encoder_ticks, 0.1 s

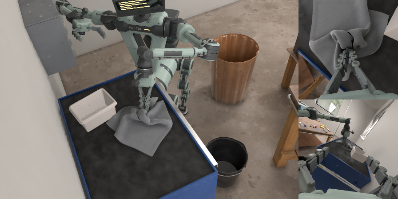R joints 61 98 -29 144 -51 19 -29, 407 -118 1124, 57 82 -7, 79 -52 33, 116. L joints 107 44 -81 87 -96 96 48, 656 241 987, 38 4 -93, 11 -99 1, 4. Torso joints 251. Camera 1424 666 1947, -61 -32 -72, -36 93 -11
2737,3165,1720,3684,1466,2267,1718,116,3262,2553,1125,3038,960,3143,2594,4,251

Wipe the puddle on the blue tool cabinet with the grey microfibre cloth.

2738,3165,1721,3684,1467,2267,1718,116,3272,2545,1126,3012,960,3156,2579,0,251
